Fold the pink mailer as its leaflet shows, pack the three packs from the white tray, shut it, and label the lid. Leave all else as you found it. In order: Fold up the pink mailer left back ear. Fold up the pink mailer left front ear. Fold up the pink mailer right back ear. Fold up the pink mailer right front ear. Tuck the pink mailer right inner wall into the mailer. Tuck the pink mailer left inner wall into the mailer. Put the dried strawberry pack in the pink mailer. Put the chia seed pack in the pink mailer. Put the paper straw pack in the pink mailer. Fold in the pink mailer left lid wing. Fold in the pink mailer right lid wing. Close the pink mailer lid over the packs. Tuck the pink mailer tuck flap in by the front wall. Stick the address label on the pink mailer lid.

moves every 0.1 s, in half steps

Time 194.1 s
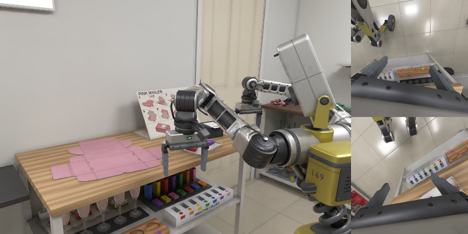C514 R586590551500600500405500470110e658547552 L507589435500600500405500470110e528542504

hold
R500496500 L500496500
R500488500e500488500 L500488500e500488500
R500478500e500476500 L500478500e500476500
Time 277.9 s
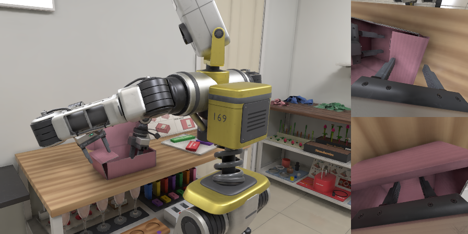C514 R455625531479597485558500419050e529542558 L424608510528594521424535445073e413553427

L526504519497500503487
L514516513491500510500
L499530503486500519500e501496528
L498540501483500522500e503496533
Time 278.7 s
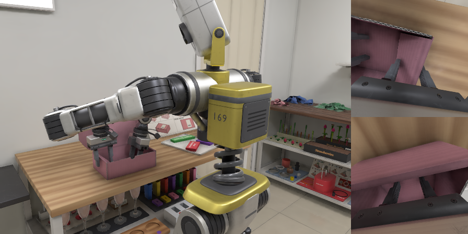C514 R455625531479597485558500419050e529542558 L427618513502600502419503441047e416554441

L488534492495500504490
L488524492498500501487
L491518495500500500490
L491510495500500500491
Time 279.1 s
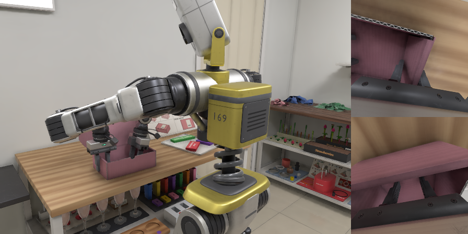C514 R455625531479597485558500419050e529542558 L425622511500600500419500441030e416555441

L489506496500500500490
L489502494498500501490
L488498492496500502490
L489496494497500503490
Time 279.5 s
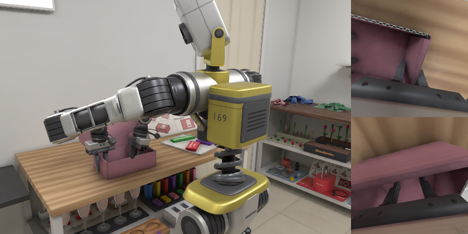C514 R455625531479597485558500419050e529542558 L424622511501600501419502441021e416555439

L492494497497500503490
L495494498499500503491
L496494502499500503493
L499494503500500500495
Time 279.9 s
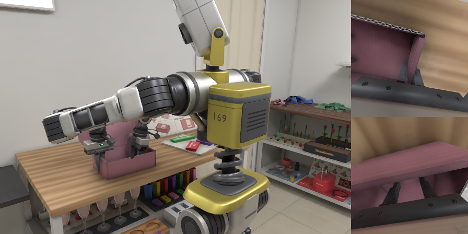C514 R455625531479597485559500419050e529542558 L423622510500600500419500441009e416555439

L500494504500500500495
hold
hold
L499504503500500500506
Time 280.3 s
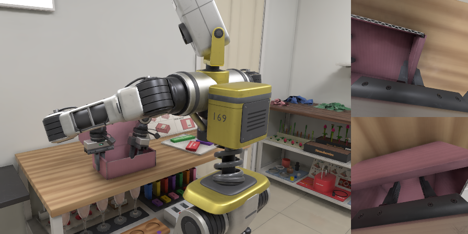C514 R454625531479597485558500419050e529542558 L423621510499600500419499441009e416555439

L498510501
L498514501
L498520501
L498524501
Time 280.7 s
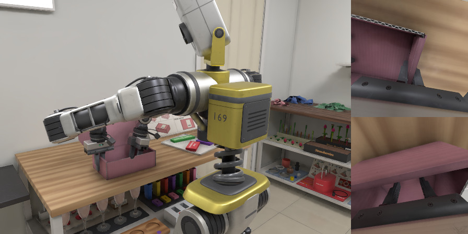C514 R454625531478596485558500419050e529542558 L423622510499600500419499441009e416555439

L497526499499500498514
hold
L500502500
L500486500
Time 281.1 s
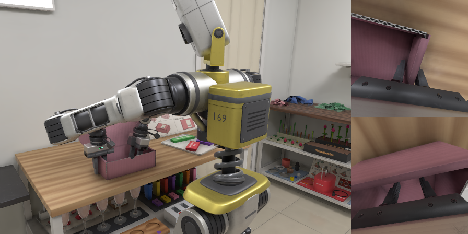C514 R454625531479596485558500419050e529542558 L423625510500600500419500441023e416556439

L498472501
L498452501
L498434501
L498426501
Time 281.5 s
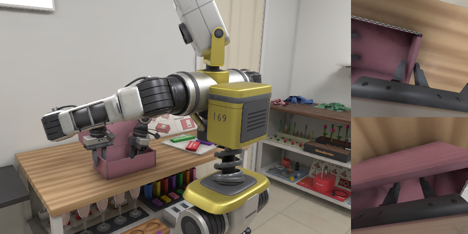C514 R454625531479596485558500419050e529542558 L423615510500600500419500441023e415552438

L500430500e488464498
L502452504
L504478505500500500476
L504498505
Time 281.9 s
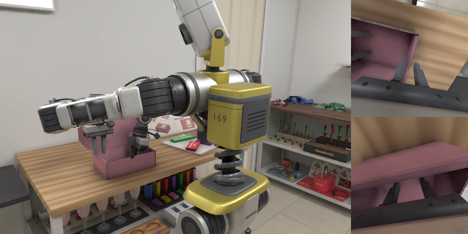C514 R454625531479596485558500419050e529542558 L423604510500600500419500441023e413547439

L502508504
L501518502
L498522501
L498524501
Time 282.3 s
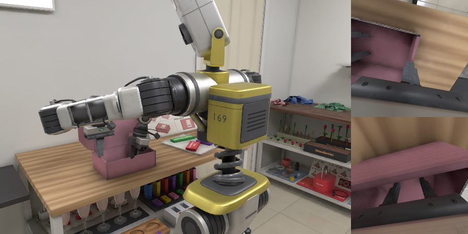C514 R454625531479596485558500419050e529542558 L424607510500600500419500441000e414548439

L498524501
L498530501
L497536499
L497536499
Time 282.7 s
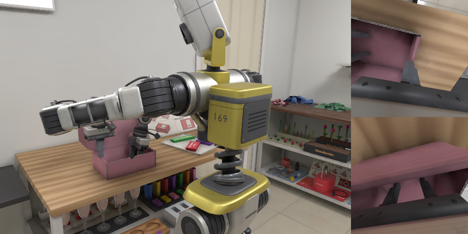C514 R454625531478596485558500419050e529543558 L424607510499600501419500441000e414549439

hold
hold
R506488499500502496500 L496500495
R510458498501506493500 L494464492
R508418499504508494500e502440510 L492440486502510499500
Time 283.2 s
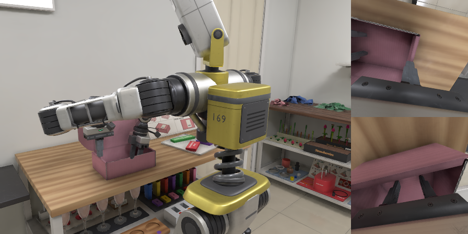C514 R455621531481597485557499418050e530540559 L423605510500600500419500441000e413548438

R516398497505510491517 L493438479504522498500e489470474
R525406507504516489500 L489458479505530496500
R531426517501522491500 L488472483505534496500
R535456522499530494500 L490480482506538498500
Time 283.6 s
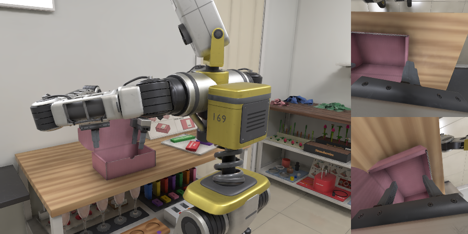C514 R460602532485598490547498412067e533526562 L421595505502600503409503459000e411543432

R532476523498536494500 L489480481507538497500
R533492525498536496500 L487482480507538495500
R534498529498538496500 L486484478505538496500
R538502532498538496500 L485484480505538496500
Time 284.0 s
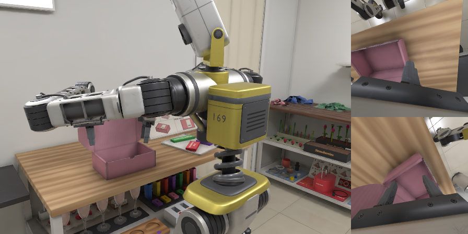C514 R467599537486599493525496403067e541523565 L419591502506600506402507483000e411542426

R540504533497538497500 L483484481506536498534
R540504533497538497500 L481486482506536498500
R540504533498538496500 L479484483506538498500
R538504534498536496500e536490508 L475482482507538497500
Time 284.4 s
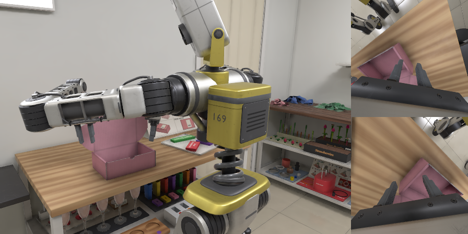C514 R476599545486599495493494400067e550523568 L415587497510599508401509514034e410540421

R538504534498536496500 L473482483508538499500
R538502534498538496500 L471484484509536501500
R540504533498538496500 L470484485509536501500
R540504533498538496500 L466482486509538501500
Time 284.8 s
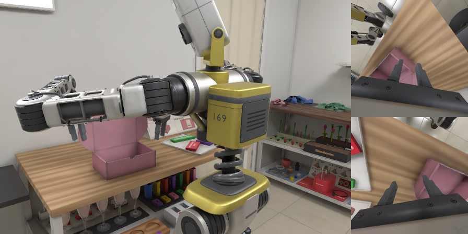C514 R485600552487599498465493407067e558521569 L409583494514598511409508541034e411539416

R540504533498538496500 L465482489509538501500
R539502535498538496500 L466482491509538501500
R539502535497536497500e538494501 L466484491511536500500
R540504533497536497500 L466484491511536500500
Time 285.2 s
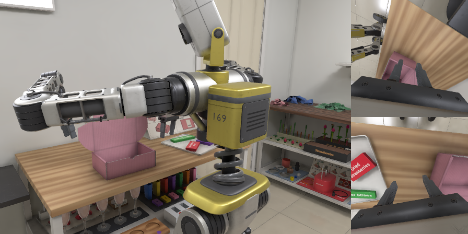C514 R493600560489599499440493420067e566521570 L401579491518597514424504565034e411538415

R539504531498538496500 L466484491509536501500
R540504533498538496500 L473488492507530501500
R540502533498538496500 L482492495504520500500
R540502533498538496500 L492496497502510499500
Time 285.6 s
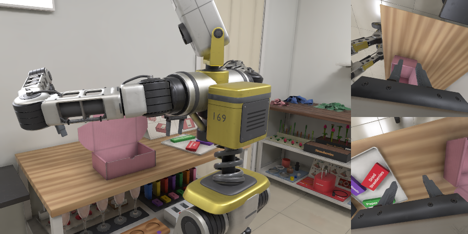C514 R502601567492600500420494440067e574521570 L395576490521597515440500580034e410537415

R538502534499538498500
R539504535499538498500
R541504535498536496500
R540506533498536496500e528498494
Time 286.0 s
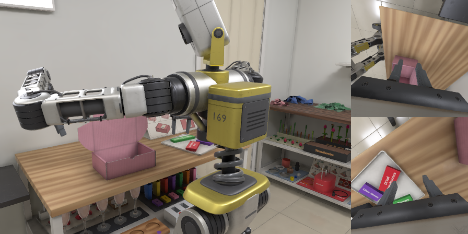C514 R510601574494600501407495465067e582522569 L395576490521596515441500581034e410537416

R540508533498538496500 Le499492498
R538510534498538496500
R537514530498538496500
R533520527498538496500
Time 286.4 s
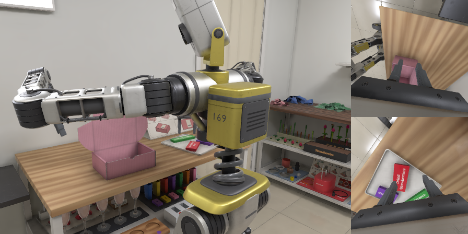C514 R519604581497600501400497493067e587523568 L395576490521597515441500581034e410536415

R530524524498538496500
R528528520497538497500
R526530519497536499500
R519526514499528498500
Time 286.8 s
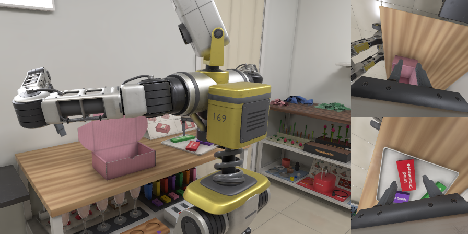C514 R524609585499600500402499518067e589526568 L395576490521597515441500581034e410536415

R513518510501518497500
R506510504499510498500
R502504504500504500500
hold
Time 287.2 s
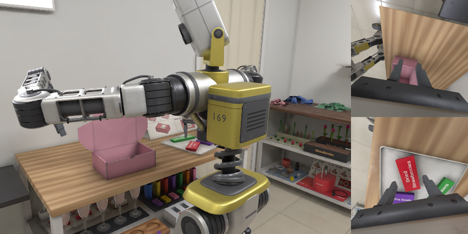C514 R527612587500600500405500530067e589527568 L395576490521597515441500581034e410536415

R500500500
hold
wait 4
L500498500
hold
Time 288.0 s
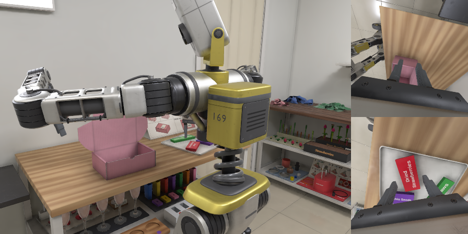C514 R527612587500600500404500530067e589527568 L395576489521597515441500581034e410536415

hold
hold
R502524499e488500503
R504548498e483508505
R502550499e487518506
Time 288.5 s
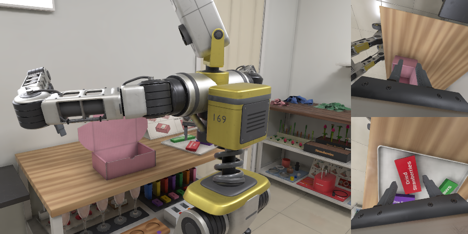C514 R527617587500600500404500530067e587527568 L395576489521597515441500581034e410536415

R500540500500500500496e490520502
R500528500e489512505
R500520500500500500496
hold
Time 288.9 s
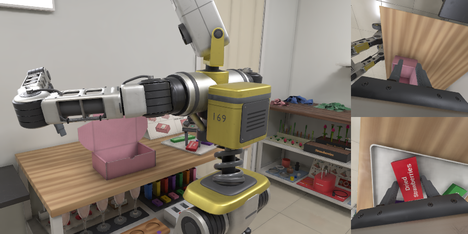C514 R527624587500600500405500530059e585530569 L395576490521597515441500581034e410536415

R502504499500500500496e506508498
Re506510498
R500500500500500500496
hold
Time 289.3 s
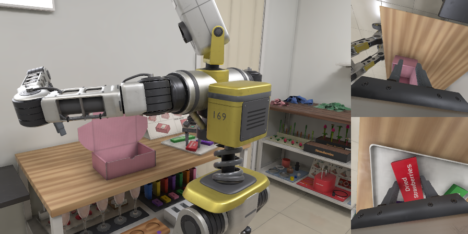C514 R527624587500600500405500530054e586532568 L395576490521597515441500581034e410535415

R500498500
R500496500500500500496 L500500500
R500488500500498500500
R497464497500492500500
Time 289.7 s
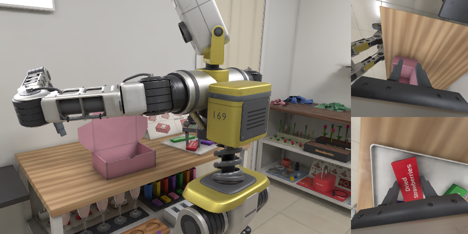C514 R527624587500600500404500530053e586531568 L395576489521597515441500581034e410535415

R491438495500484500500
R484416489500476500506
R474410481500470500500
R454426463500468500500
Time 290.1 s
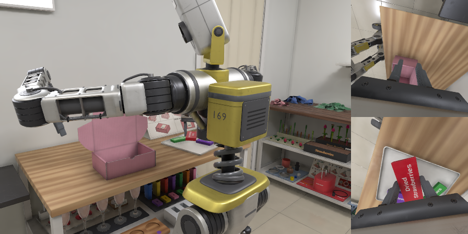C514 R524607584500600500401500513053e589526568 L395576489521597515441500581034e410535415

R436450447499468498500
R423474437499470498500e436484512
R418488435500472500500e424486511
R418494435498472501500e423490507
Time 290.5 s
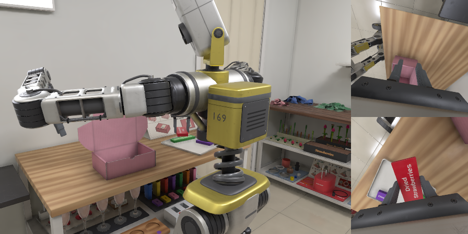C514 R508600572501600500400501490052e577523570 L395576489521597515441500581034e410536415

R416494436498472501500
R415494434500472500500
R417494433501472502500
R418496435501472502500
